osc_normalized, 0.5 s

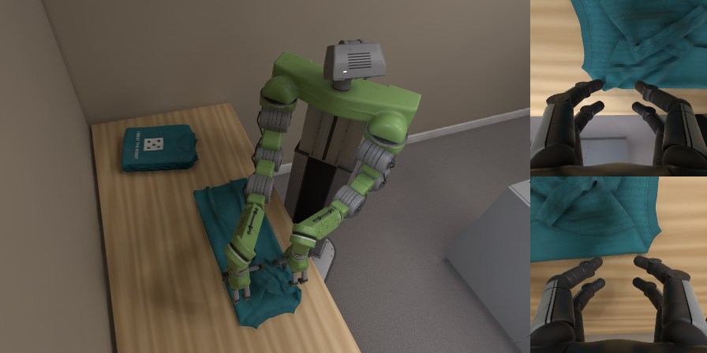R 616 -65 931, 1 0 -100, 71 71 0, 43, tips 19 -30 147, 18 30 147, -18 29 147, -18 -29 147. L 470 82 929, 0 -1 -100, -71 -71 1, 43, tips 18 30 146, 18 -30 146, -18 -30 146, -18 29 146. Base. Camera 1093 161 2100, -63 -23 -74, -43 90 8

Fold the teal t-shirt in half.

[0.002, 0.001, -0.001, 0.000, 0.000, 0.000, 0.31, 0.000, 0.000, 0.000, 0.000, 0.000, 0.000, 0.000, 0.000, 0.000, 0.000, 0.000, 0.000, 0.002, 0.001, -0.001, 0.000, 0.000, 0.000, 0.31, 0.000, 0.000, 0.000, 0.000, 0.000, 0.000, 0.000, 0.000, 0.000, 0.000, 0.000, 0.000, -0.016, -0.030, 0.066]
